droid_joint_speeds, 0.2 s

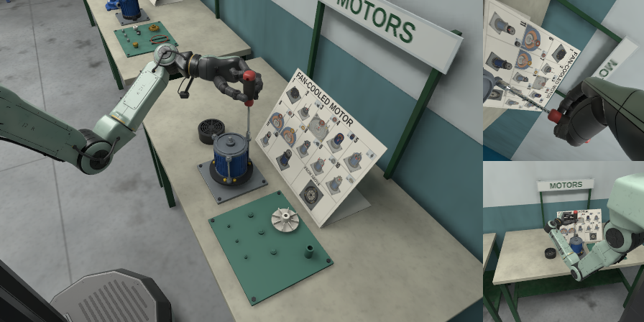R joints -10 22 96 -75 -74 -28, 678 -149 298, -11 -99 -11, 99 -11 0, 20, tips 19 36 148, 29 73 149, 7 76 149, -13 52 68. Torso joints 690. Base. Camera 149 -704 835, 46 51 -72, 74 -67 0

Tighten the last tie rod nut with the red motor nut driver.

[-0.01, 0.02, -0.04, -0.02, -0.03, 0.01, 0.96, 0.000, 0.000, 0.000, 0.000, 0.000, 0.000, 0.000, 0.000, 0.000, 0.000, 0.000, 0.000, 0.000, 0.000, 0.000, 0.00]
